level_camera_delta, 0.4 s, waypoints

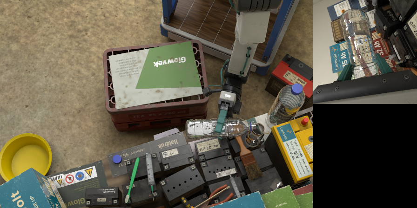R 120 1344 408, -32 4 -95, 12 99 0, 59. Camera 1577, -6 93 35, 100 6 0

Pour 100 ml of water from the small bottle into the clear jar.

R501491499500500508490
